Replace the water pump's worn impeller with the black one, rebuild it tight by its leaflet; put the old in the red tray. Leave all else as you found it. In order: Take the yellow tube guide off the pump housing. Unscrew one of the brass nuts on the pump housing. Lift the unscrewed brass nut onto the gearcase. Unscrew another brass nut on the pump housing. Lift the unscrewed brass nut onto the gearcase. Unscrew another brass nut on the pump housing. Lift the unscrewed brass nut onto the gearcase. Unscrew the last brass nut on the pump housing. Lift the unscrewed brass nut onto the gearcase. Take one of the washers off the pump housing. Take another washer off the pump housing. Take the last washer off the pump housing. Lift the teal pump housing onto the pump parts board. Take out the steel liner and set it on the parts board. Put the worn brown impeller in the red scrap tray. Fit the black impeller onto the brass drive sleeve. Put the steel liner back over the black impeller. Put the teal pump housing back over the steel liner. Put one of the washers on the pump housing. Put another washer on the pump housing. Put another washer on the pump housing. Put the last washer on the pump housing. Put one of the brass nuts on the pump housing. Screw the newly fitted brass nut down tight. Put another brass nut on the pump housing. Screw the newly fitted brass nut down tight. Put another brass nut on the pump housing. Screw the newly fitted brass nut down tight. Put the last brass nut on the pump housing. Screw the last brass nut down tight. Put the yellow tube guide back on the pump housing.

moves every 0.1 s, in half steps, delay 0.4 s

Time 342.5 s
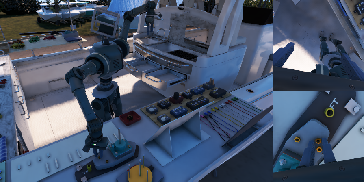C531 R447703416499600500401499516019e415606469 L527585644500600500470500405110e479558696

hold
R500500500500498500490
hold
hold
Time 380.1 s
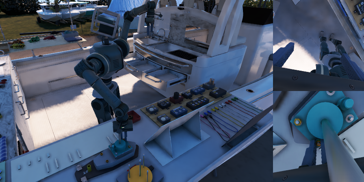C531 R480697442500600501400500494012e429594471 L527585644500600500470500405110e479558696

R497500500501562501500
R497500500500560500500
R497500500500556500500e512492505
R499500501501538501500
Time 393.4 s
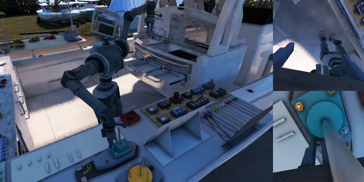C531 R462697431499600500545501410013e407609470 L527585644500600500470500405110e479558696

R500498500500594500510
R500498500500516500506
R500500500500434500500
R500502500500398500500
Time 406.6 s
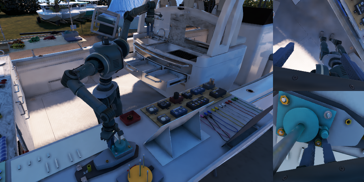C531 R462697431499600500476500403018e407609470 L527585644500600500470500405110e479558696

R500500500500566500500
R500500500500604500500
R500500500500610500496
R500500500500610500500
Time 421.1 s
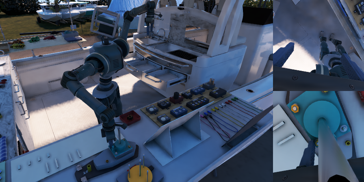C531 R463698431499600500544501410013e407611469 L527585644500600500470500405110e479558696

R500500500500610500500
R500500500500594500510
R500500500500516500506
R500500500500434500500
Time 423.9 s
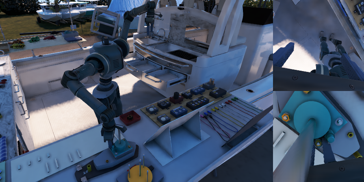C531 R462698431499600500517500401018e407610470 L527585644500600500470500405110e479558696

R497500500500500500482
hold
hold
hold
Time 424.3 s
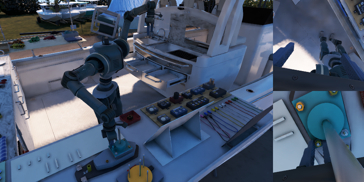C531 R463698431499600500541500409018e407610469 L527585644500600500470500405110e479558696

R501500499500504500500
R501500499500526500500
R501500499500548500500
R501500499500558500500
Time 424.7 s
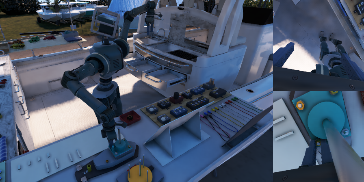C531 R462698431499600500541500409012e407610470 L527585644500600500470500405110e479558696

R501500499499562499500
R501500499499564499500
R501500499500562500500
R501500499500562500500
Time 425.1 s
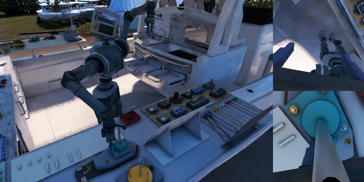C531 R462698431499600500513501401012e407610469 L527585644500600500470500405110e479558696

R500500500500558500500
R500500500500536500500
R500500500500514500510
R500500500500504500506
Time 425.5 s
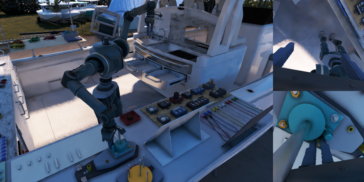C531 R463698431499600500468500405013e408610469 L527585644500600500470500405110e479558696

hold
hold
hold
hold
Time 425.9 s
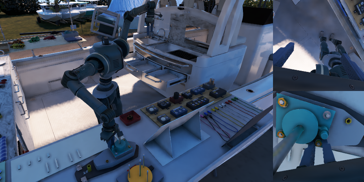C531 R463698431499600500453500412023e408610469 L527585644500600500470500405110e479558696

hold
hold
hold
hold
R500500500500458500500
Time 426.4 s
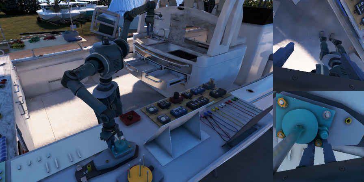C531 R463698431499600500453500412019e408610469 L527585644500600500470500405110e479558696

R500500500500422500481
R500500500500444500500
R500500500500480500500
hold
R499500499500502500500
R499500499500514500500
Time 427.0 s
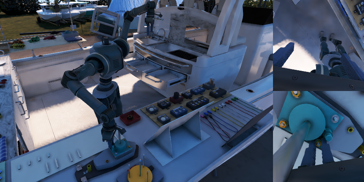C531 R463698431499600500488500401013e408610469 L527585644500600500470500405110e479558696

R500500500500526500500
R500500500500534500500
R500500500500536500500
R500500500500536500500
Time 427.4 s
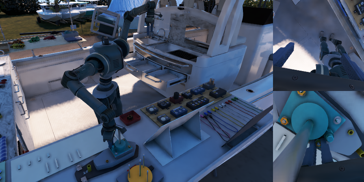C531 R463698431499600500486500401012e408610469 L527585644500600500470500405110e479558696

R500500500500534500500
R500500500500534500500
R500500500500532500500
R500500500500520500500
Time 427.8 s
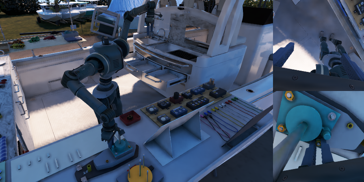C531 R462698431499600500463500407013e408610469 L527585644500600500470500405110e479558696

R500500500500508500510
R500500500500502500505
hold
hold
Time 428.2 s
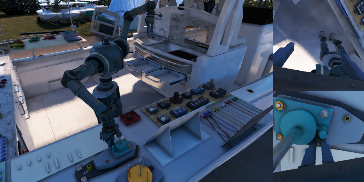C531 R463698431499600500444500417014e408609469 L527585644500600500470500405110e479558696

hold
hold
R500488500
R500480500500492500500
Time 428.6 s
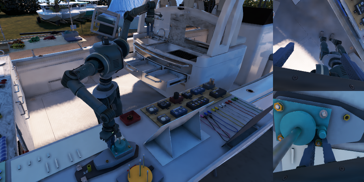C531 R463698431499600500444500417019e408609469 L527585644500600500470500405110e479558696

R500484500500454500500
R500494500500418500500
R496494498500424500500
R489490497500446500500
R479484495500458500500
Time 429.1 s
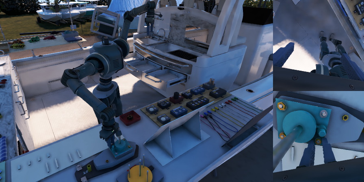C531 R462695431499600500457500410019e408607470 L527585644500600500470500405110e479558696

R471482491500462500500
R467486490500462500500
R462490488500462500500
R463494485500462500500
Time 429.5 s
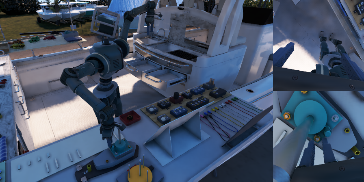C531 R460693430499600500502500400019e407604471 L527585644500600500470500405110e479558696

R460498482500462500500
R461504481500462500500
R467508478500460500500
R475512472500460500500
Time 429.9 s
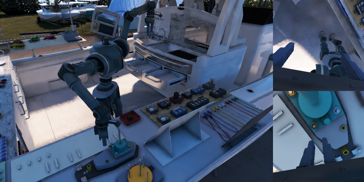C531 R452690427499600500531500405019e404600473 L527585644500600500470500405110e479558696

R483518469501462501500
R499522469501462501500
R513520470500462500500
R524518473499462501500
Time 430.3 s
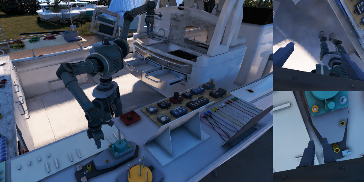C531 R445692422500600500558500419019e402601473 L527585644500600500470500405110e479558696

R530514476499462501500
R534512481500462500500
R535510482500462500500
R536508484499462499500
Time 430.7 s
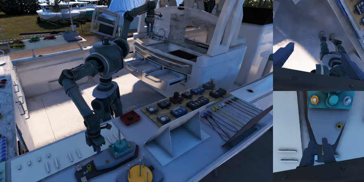C531 R447696416499600501579501439019e405612470 L527585644500600500470500405110e479558696

R533506486499462499500
R526504490499462501500
R520504493499464501500
R512502495500478500500
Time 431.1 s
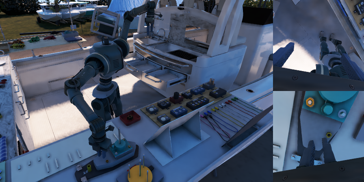C531 R455698412499600501594501465019e410626468 L527585644500600500470500405110e479558696

hold
hold
hold
hold
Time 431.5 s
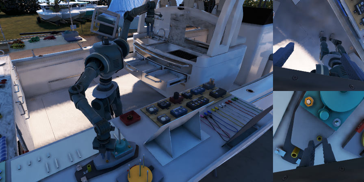C531 R459699410499600500599501489019e414632468 L527585644500600500470500405110e479558696

R500516500
R501530501
R501528501
R500518500
R500510500
hold
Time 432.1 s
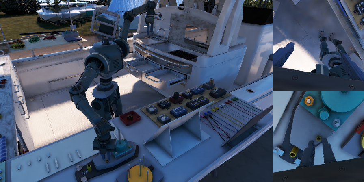C531 R460701410499600500599501489019e415634468 L527585644500600500470500405110e479558696

hold
R500500500500500500490
hold
hold
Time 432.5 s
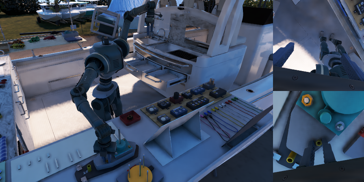C531 R460705410499600500599501489019e415635469 L527585644500600500470500405110e479558696

hold
hold
R500496500500500500495
R500492500
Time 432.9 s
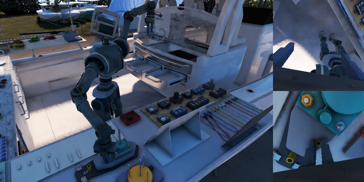C531 R460705410499600500599501489012e415635469 L527585644500600500470500405110e479558696

R501486501
R501480501
R500486500
hold
hold
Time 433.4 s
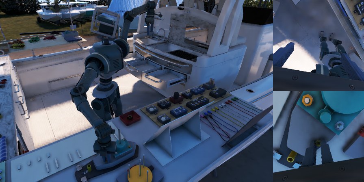C531 R460703410499600500599501489012e415634468 L527585644500600500470500405110e479558696

R504484502500490500500
R508466506500480500500
R519450512500474500500
R531446523500470500500
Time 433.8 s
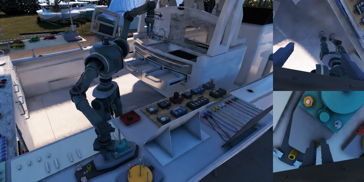C531 R460702410499600500599501489012e415633468 L527585644500600500470500405110e479558696

R542450526500470500500
R545460527500470500500
R534492520500474500500
R518520511500480500500
